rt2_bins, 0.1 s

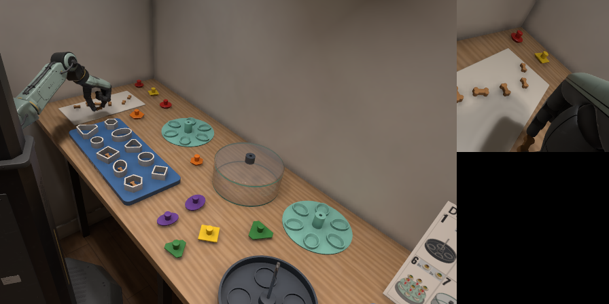R 466 -280 68, 1 -1 -100, 55 -83 1, 12, tips 19 32 149, 21 75 150, 9 53 78, -13 50 70. Base. Camera -919 -326 812, 75 -31 -58, -31 -95 10

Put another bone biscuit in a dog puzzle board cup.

0 112 121 132 128 127 113 255 129 129 128 128 128 128 128 128 128 128 129 127 128 128 128
